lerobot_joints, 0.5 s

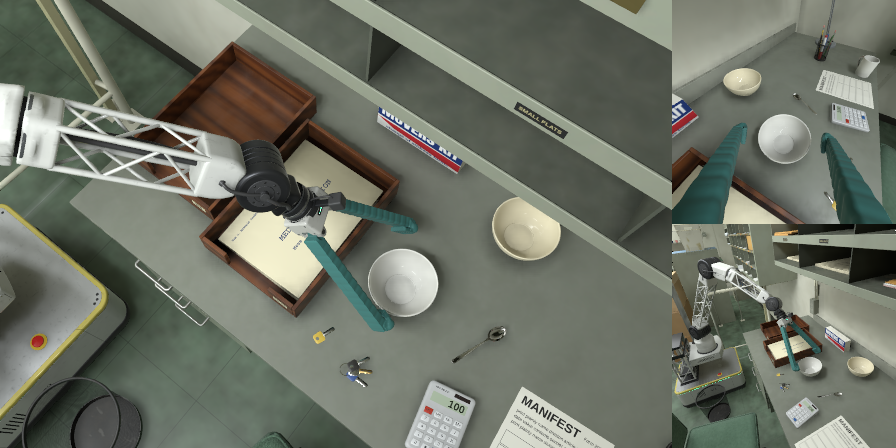R joints 50 32 87 -27 25 39, 725 -923 95, 24 -59 -77, -93 -37 0, 190. Torso joints 117. Camera 358 -1040 1279, 30 22 -93, 61 -79 1
{"j1.pos": 50.3, "j2.pos": 32.1, "j3.pos": 87.2, "j4.pos": -27.0, "j5.pos": 25.1, "j6.pos": 38.9, "grip.pos": 100, "t1.pos": 117.0}

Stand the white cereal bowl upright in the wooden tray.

{"j1.pos": 50.4, "j2.pos": 33.5, "j3.pos": 87.3, "j4.pos": -28.0, "j5.pos": 24.2, "j6.pos": 40.0, "grip.pos": 93, "t1.pos": 117.0}
